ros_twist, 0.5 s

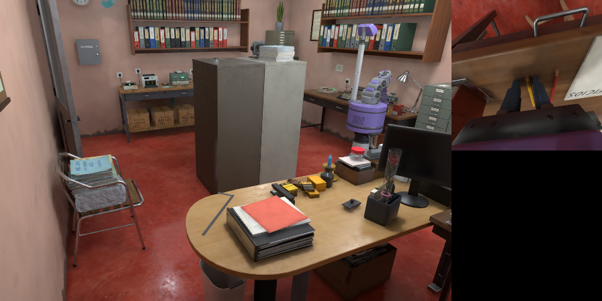R 725 75 17, 40 -14 -90, 33 95 0, 28. Base. Camera -3049 -1190 887, 64 68 -37, 73 -69 0

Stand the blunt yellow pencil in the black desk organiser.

twist: {linear: {x: 0.000, y: 0.000, z: 0.000}, angular: {x: 0.00, y: 0.00, z: 0.00}}
gripper: {position: 0.000}
cmd_vel: {linear: {x: 0.000, y: 0.000}, angular: {z: 0.000}}
